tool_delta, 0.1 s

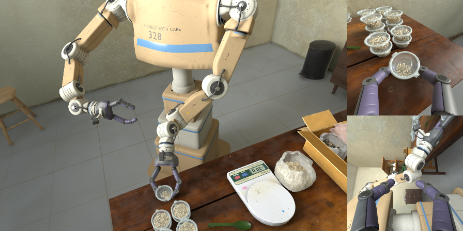R -221 542 670, 97 8 -22, -7 100 1, 46, tips 0 -31 146, 0 31 147. L -107 720 417, -9 53 -84, -99 0 11, 38, tips 0 27 145, 0 -28 146. Camera 1458, -7 65 76, 99 10 0

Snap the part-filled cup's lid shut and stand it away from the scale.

R500500500500500500499t500500500i500500499 L496500503500500500485t500491498i500513497
